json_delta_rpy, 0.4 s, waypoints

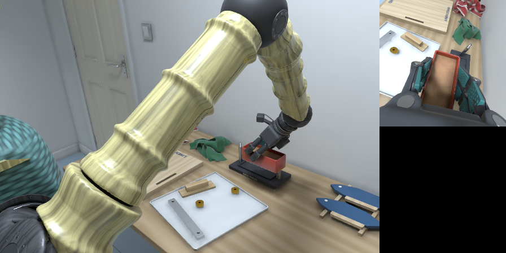R 850 -80 168, 6 63 -77, 100 -9 0, 58. Base. Camera -13 -638 730, 64 66 -41, 69 -72 -9

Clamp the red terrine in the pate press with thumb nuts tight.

{"arm": {"position": {"x": 82.8, "y": 69.0, "z": -0.7}, "rotation": {"roll": -0.1, "pitch": 0.0, "yaw": -0.1}, "grip": 0.41}, "base": {"forward": 0.3, "left": 0.0, "turn_left": 0.0}}
